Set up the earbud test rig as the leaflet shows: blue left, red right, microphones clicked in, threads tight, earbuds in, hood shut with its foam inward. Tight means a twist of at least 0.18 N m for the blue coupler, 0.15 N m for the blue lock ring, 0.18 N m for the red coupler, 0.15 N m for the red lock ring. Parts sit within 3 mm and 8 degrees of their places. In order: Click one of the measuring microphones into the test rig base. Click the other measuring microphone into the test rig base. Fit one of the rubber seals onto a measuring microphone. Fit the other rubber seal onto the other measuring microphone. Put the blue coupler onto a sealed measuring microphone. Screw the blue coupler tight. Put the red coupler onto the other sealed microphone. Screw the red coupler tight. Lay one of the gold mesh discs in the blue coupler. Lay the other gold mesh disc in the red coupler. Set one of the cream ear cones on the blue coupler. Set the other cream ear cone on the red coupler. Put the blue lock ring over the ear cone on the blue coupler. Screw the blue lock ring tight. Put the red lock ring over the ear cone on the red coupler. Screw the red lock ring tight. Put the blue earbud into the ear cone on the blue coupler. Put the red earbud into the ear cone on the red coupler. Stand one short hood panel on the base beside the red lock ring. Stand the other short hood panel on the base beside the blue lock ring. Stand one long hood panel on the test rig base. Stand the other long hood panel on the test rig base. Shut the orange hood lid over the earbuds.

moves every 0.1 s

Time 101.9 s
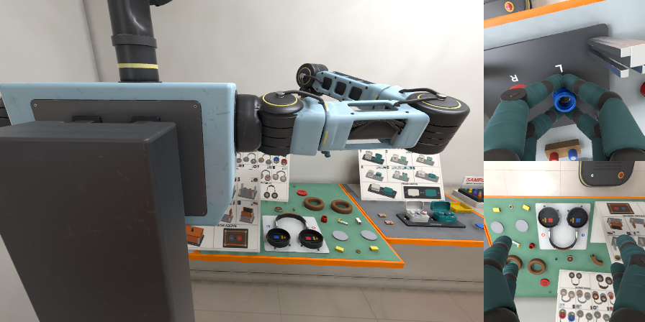C520 R549551414500600500400500503112t519434631i519566631m481566631r481434631e584517349 L373638433495600500407495535000t519502630i519495630m481496630r481504630e339539381

L500499499496575499500
L500500499496575499500
L500500499496575499500t499490495
L500500499497576499500
L500499499497576499500
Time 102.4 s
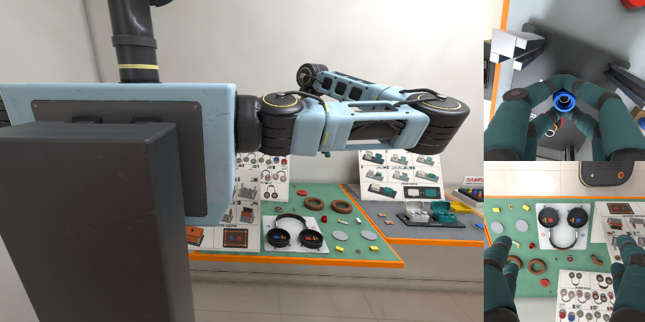C520 R549551414500600500400500503112t519434631i519566631m481566631r481434631e584517350 L373638433495600500482499598000t519502630i519495631m481497630r481504631e339538383

L500499499497576499500
L500500499496575499500
L500500499496575499500e499495505
L500499499497575499500
L500499499497575498500
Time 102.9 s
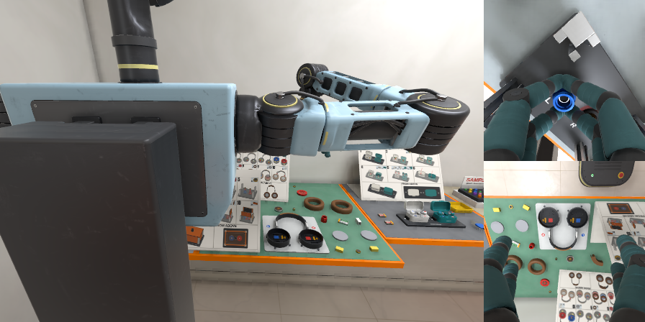C520 R549551414500600500400500503112t519434631i519566631m481566631r481434631e584517350 L373638433495600500574504567000t519502629i519494631m481497630r481505631e339536384

L500499499497575498500
L500500499496575499500
L500500499497575499500
L500500499497576499500
L500499499497576498500e499494505
